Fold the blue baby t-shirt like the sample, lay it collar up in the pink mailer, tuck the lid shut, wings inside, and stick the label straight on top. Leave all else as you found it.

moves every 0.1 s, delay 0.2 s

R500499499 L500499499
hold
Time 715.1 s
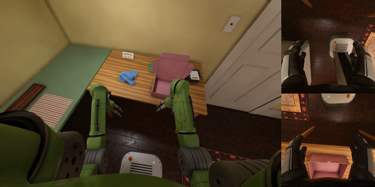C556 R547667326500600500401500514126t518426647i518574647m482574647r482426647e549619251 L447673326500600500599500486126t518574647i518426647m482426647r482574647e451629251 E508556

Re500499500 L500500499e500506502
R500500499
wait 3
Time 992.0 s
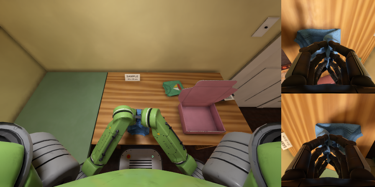C558 R506667306493593535495535406000t519494648i518509646m482505647r482489648e560636230 L487667307510593534505465594000t519507647i518491645m482492647r482508648e436636227 E500557

R500522485 L499523485
R500523488 L500523488500501499500
R500520492 L500520491
R500515495 L500515494
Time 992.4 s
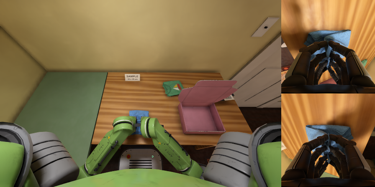C558 R505678298494594535494534406000t519494648i518509646m482505647r482489648e566637227 L486678299511593534506465594000t519507647i518491645m482492647r482508648e429635222 E500557

R500508497 L500508497
R500503499
L500500500
hold
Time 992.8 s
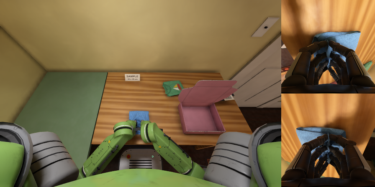C558 R505682297493594534494534406000t519494648i518509646m482505647r482489648e567637227 L486682298511593534506465594000t519507647i518491645m482492647r482508648e427635221 E500557

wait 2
L500500501
L500501501
L500501501
hold
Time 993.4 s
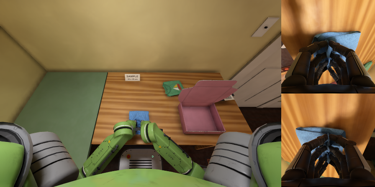C558 R505682297493594534494534406000t519494648i518509646m482505647r482489648e567637227 L486682298511593534506465594000t519507647i518491645m482492647r482508648e428635221 E500557

hold
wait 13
R500501500497500500500i500461473 L500500499497500501500
R500501499494500500500t500523485i500470480m500468477r500535477 L500500498493500501500t499477486i500528483m500532479r500467478
R500500498494500500500t500500495i500494494m500495493r500510492 L500501498493500500500t499499496i500505496m500507493r500493493
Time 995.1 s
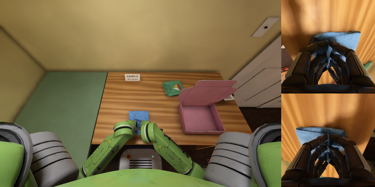C557 R505682297493595532494531405000t519494648i518509646m482505647r482489648e567637227 L486682298511595531506468595000t519507647i518491645m482492647r482508648e428635222 E500557

R500500497495500501500t500480499i500516500m500520499r500486498 L500500498495500500500t499519499i500484501m500483499r500517499
R500500497495500501500t500476500i500522501m500525500r500480499 L500500497496500501500t500523499i500479501m500477499r500523499
R500500497495500500500t500476501i500525503m500528501r500477501 L501500497496500501500t500524500i500476502m500474501r500526500
R500500497496500500500t500490500i500513501m500514500r500487500 L501500497495500500500t500510500i500488501m500487501r500514500
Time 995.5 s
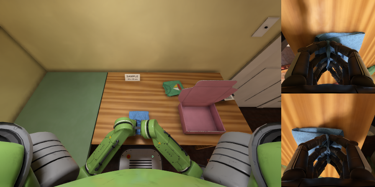C558 R505682295492597524494523403032t518475647i518523646m482522646r482477646e564637227 L486682296510597523506476597033t518526646i518477646m482477646r482522646e432636223 E500557

R500500498496500500500t500498500i500504500m500504500r500496500 L500500497495500500500t500501500i500496500m500496500r500504500
R500500498496500500500t500501500i500498500m500498500r500502500 L500500497496500500500t500499500i500502500m500502500r500498500
R500500497497500500500t500504499i500492499m500492499r500508499 L500500498497500500500t500494499i500512498m500511498r500489498
R501501496497500500500t500508498i500486497m500487497r500513497 L500501497497500500500t500488497i500520495m500520495r500481495
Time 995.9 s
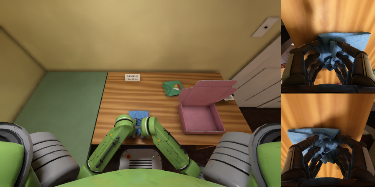C558 R505682294492598518494518402045t518469646i518530646m482530646r482470646e562637228 L486682295510598517506482598045t518531646i518470646m482470646r482530646e434636225 E500557

R501500497497500500500t500509498i500487497m500487497r500513497 L500500497497500500500t500487497i500520495m500520495r500481495
R500500497497500500500t500506500i500493499m500493499r500507499 L500500497497500501500t500492499i500510498m500511498r500490499
R500500497498500500500i500499501m500498501r500502501 L500500497498500501500i500502501m500502501r500498502
R500500497498500500500 L500500497498500500500t500500502i500498503m500497503r500502503
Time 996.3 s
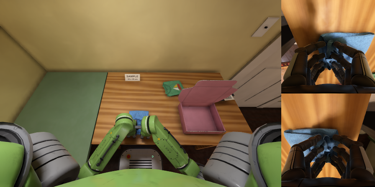C558 R505683293492599514494514401023t518478645i518517644m482518644r482482644e561637229 L486683294509599513507486599014t518519644i518489642m482489642r482512642e435636226 E500557

R500500497497500500500m500501501r500499501 L500500497497500500500i500497502r500502502
R500500497497500500500m500501501r500499501 L500500497497500500500i500498502m500497502r500502502
R500500497497500500500i500501501 L500500497498500500500
Rt500500501m500501501r500499501 Lt500500501i500498501r500501501
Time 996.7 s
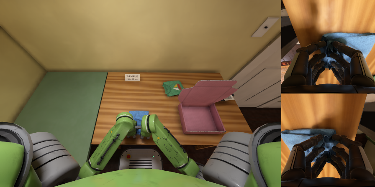C558 R505683292492599511494510401024t518478646i518519645m482519645r482481645e561637229 L486683292509599510507490599017t518519645i518486645m482485645r482515645e435635226 E500557

Ri500501501 L500500499499500500500
Rm500501500 Lr500501500
hold
Ri500499500
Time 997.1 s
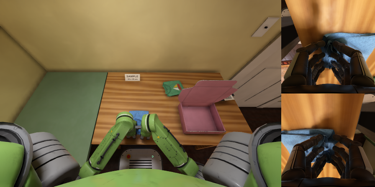C558 R505683291492599509494509401025t518478647i518520646m482521646r482480646e560637229 L486683292509599508507491599019t518519646i518484646m482484646r482516646e436635226 E500557

Lm500499501
R500500499 L500500499
R500499495 L500499495
R500498491 L500498492
R500496492501500500500 L500496492501500500500i500500501
R500494494 L500494493
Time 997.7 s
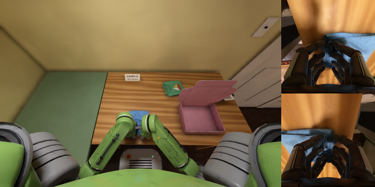C558 R505682289492599509494509401025t518478647i518519646m482521646r482480646e561636228 L486682290509599508506491599019t518519646i518484646m482483646r482516646e434635225 E500557

R500492496501500500500 L500492496501500500500
R500490498502500500500i500501500 L500490499502500500500t500502500i500495500m500496500r500504500
R500490500502500500500t500495500i500508500m500506500r500493500 L500490500502500500500t500507500i500490500m500490500r500510501
R500491501502500500500t500492500i500511500m500509500r500490500 L500491500t500511500i500486500m500487500r500513501
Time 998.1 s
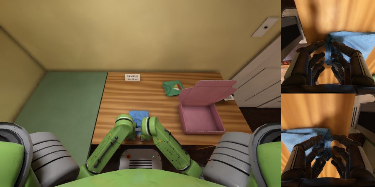C558 R505679288492599512494511401025t518478647i518519646m482521646r482480646e563636228 L486679289509599511506489599020t518519646i518484647m482483646r482517646e432633224 E500557

R500491501 L500490501502500500500
R500491502502500500500 L500491503i500494500r500506500
R500494502 L500495502501500500500
hold
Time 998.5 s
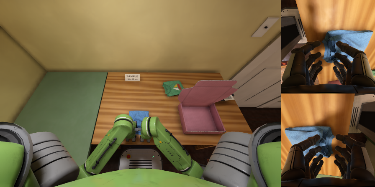C558 R505675289492599515494514401043t518471647i518530646m482529646r482471646e563635228 L486675289509599513506486599044t518530646i518470647m482470647r482529647e432633225 E500557

hold
R500503501t500497500i500503500m500503500r500497500 L500502501t500503500i500497500m500497500r500503500
R500506501499500500500t500496500i500504500m500504500r500496500 L500505502t500504500i500496500m500496500r500504500
R500509502499501500500t500496500 L501509503499500500500i500496500
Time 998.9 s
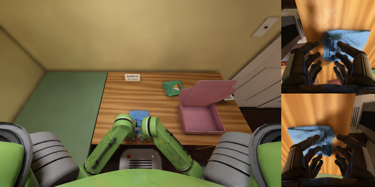C558 R505675289492599515494514401046t518469647i518531646m482531646r482469646e563635228 L486675290509599514506486599046t518531646i518469647m482469647r482531647e432633225 E500557

R500511502499501500500 L501511504
R500512502 L500512503499501500500
R500513502 L500513502
R501513501 L500513501
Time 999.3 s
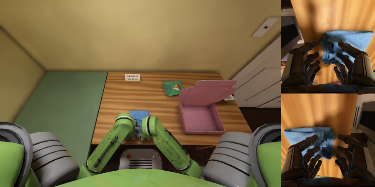C558 R505680289492599513493513401051t518466646i518533646m482533646r482467646e563636228 L486680291509599512507487599052t518534646i518466647m482466646r482533647e434634225 E500557

R501512500 L500512501
R500509500500500500500 L500510500
R500507500 L500507500
R500504500 L500504500
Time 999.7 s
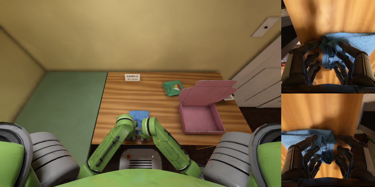C558 R505685290492599513493512401051t518466646i518534646m482533646r482467646e563637228 L487685291509599512507488599052t518534646i518466646m482466646r482534647e434635225 E500557

Rm500501501r500499501
Ri500501501
hold
R500503501499500500500i500502502
R500504501497500500500 L500504500497500500500i500499501
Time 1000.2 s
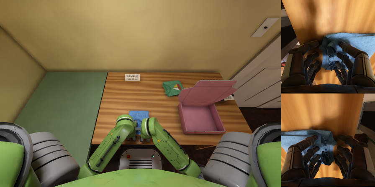C557 R505685290492599513493512401051t518466647i518533646m482534647r482466647e563637228 L487685292509599512507488599052t518534646i518466646m482466646r482534647e434635225 E500557

R500504501495500501500 L500504501494500500500
R500504501496500501500 L500504501495500500500
R501504501498500500500 Lt500499501i500498501
Ri500503501 Lt500500501r500501500
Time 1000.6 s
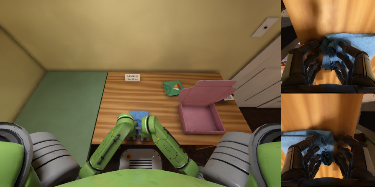C557 R505685290491599508493507401051t518466646i518533646m482534647r482466647e560637229 L487686292509599507507492599052t518534646i518467646m482466646r482534646e436636227 E500557

hold
Rt500503500i500498501m500497500r500502500 Lt500497500i500502500m500503500r500498500
R501504501t500505500i500495500m500495500r500505500 L500504501t500495500i500505500m500505500r500496501
R501504502m500495500 L500504502
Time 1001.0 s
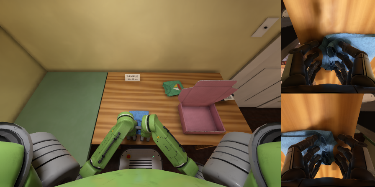C557 R505685291492599508493507401051t518466646i518533647m482534647r482467647e560637229 L487685292509599507507492599051t518534647i518467647m482466646r482534646e436636227 E500557

R501504503500500500500t500505500m500494500r500505500 L500504503500500500500t500495500i500505500m500505500r500496500e502504501
R501504503501500500500t500505500i500495500m500494500r500505500 L500504502t500495500i500505500m500505500r500495500e501504501
R501504503t500505500i500495500m500494499 L500503502t500495500i500505500m500505500r500495500e502502501
R501504504t500505500m500494499r500504500 L500503503t500495500i500505500m500505500e502501501
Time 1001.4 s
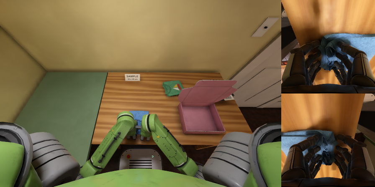C557 R505685291491599508492508401043t518472647i518530646m482528647r482471646e560637229 L487685293509599508507491599041t518529647i518471647m482472647r482528646e436636228 E500557

R501504504t500505500i500495500m500494500r500504501 L500504503499500500500t500495500i500505500m500505500r500496500e502501501
R501504503501500500500t500505500i500495500r500504501 L500504502500500500500t500495500i500505500m500505500r500496500e501501500
R501503503t500505500m500496500r500503501 L500503502t500495500i500505500m500505500r500496501e501501500
R501503503t500505500i500496500m500495500r500504501 L500503502t500496500i500505500m500505500r500497501e502502501
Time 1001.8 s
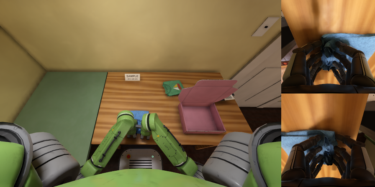C557 R505685293491599509492509401033t518478646i518526646m482521647r482477646e559638230 L487685295509599509507490599030t518523646i518477647m482478647r482523646e437636228 E500557

R500504503500500499500t500505500i500496500m500495500r500504500 L500504503500500500500t500496500i500505500m500505500r500496501
R501504503501500499500t500505500i500496500m500495500r500504501 L500504503t500496500i500505500m500505500r500496500
R501503503t500504500i500496500m500495500r500503501 L500504503500500500500t500496501i500506500m500505500r500496501
R501503503501500500500t500504500i500496500m500494500r500503501 L500504502500500500500t500496501i500506500m500505500r500496501
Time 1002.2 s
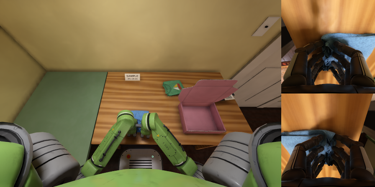C557 R505684294492599511492511401023t519483646i518522646m482517647r482482646e559638230 L487684296509599510507489599021t519518646i518481647m482483647r482518646e437636228 E500557

R501504503t500504500i500495500m500494500r500504501e501497499 L500504502501500500500t500496501i500507500m500505500r500496501
R501504503501500499500t500504500m500494500r500503501 L500504503t500495500i500507499m500505500r500496500
R501504503t500504500i500495500m500494499r500503500 L500504503500501500500t500494500i500508499m500505500r500495500
R501504503500500500500t500504501i500495500m500494500r500504501 L500504503500500500500t500494500i500509499m500506500r500495500
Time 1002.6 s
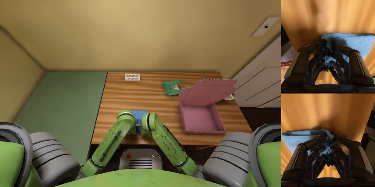C557 R506685296492599513492513401014t519488646i518518647m482511647r482487646e559638230 L487685297509599512507487599013t519514647i518485648m482489647r482513646e437637229 E500557

R501504502500500500500t500504501i500495500m500494500 L500504502500500500500t500500499i500504499m500506500
Rt500504500i500494500m500493499r500503501 L500505501t500501499m500507499r500495500
Rt500506499i500493499m500492498r500505500 Li500503498m500508499r500494500
Rt500502499i500493499m500496498 Lm500508498
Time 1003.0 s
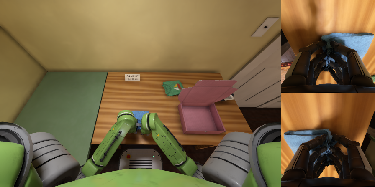C557 R506685297492599515492514401009t519492647i518516648m482509648r482489647e559638230 L487685298509599513507486599011t519513646i518486648m482492648r482510647e438637229 E500557

Ri500492499r500501500 Lt500490497i500519492m500518491r500485493
Rt500512495i500482493m500481491r500516493 Lt500480490i500534481m500532479r500470481
Rt500522488i500468482m500466480r500530483 Lt500472484i500543471m500542468r500460471
Rt500530481i500459471m500457469r500540472 Li500540473
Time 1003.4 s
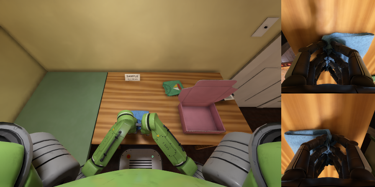C557 R506685297492599515492514401005t519492647i518513648m482507647r482491647e559638230 L487685298509599513507486599003t518510645i518491646m482493648r482509647e438637229 E500557

Ri500460472 Li500539473
Ri500461473r500538473
Rm500460470
hold
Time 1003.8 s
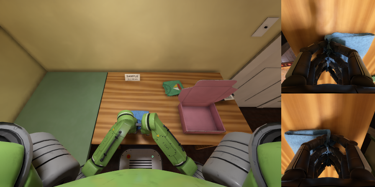C557 R505685297492599515492514401003t519494646i518512647m482506647r482492645e559638230 L487685298509599513507486599002t518509645i518491646m482494647r482509646e438637229 E500557

hold
Rr500537475
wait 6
R501501500 L499501500
R501497500 L499497501
R501493501 L499492502499500500500
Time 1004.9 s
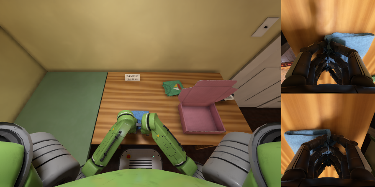C557 R506685297492599514492514401003t519494646i518512647m482506647r482492645e559638230 L487685298509599513507486599002t518509645i518491646m482494647r482509646e438637229 E500557

R501488502499500500500 L500488502
R500486502 L500486502499500500500
R500485502499500500500 L500486501
R500485503 L500485503499500500500
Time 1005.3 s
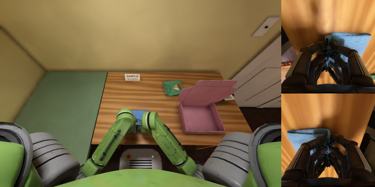C558 R506680297492599513492513401003t519494646i518512647m482506647r482492645e558637231 L487680298509599512507487599002t518509645i518492646m482494647r482509646e439636229 E500557

R500486503499500499500 L500487503498501501500m500540470
R500489503 L500488503
R500492502499500500500 L500492503
R500496501 L500496501
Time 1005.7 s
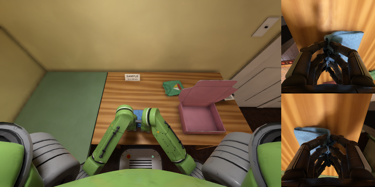C558 R506674298492599512492512401003t519494646i518512647m482506647r482492645e556635233 L487674300509599511507489599002t518509645i518491646m482494647r482509646e441634232 E500557

hold
hold
L500500500
hold
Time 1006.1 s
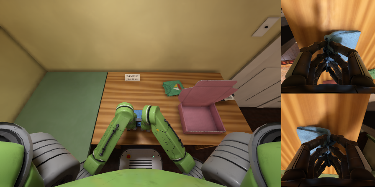C558 R506673299492599511492511401003t519494646i518512647m482506647r482492645e555635233 L487673300509599510507489599002t518509645i518491646m482494647r482509646e441634232 E500557

hold
R500495501 L500495501e502502503
R500490504 L500490503
R501485506 L500485506
R501482508500499500500 L500482508499499500500
R500480510 L500480510
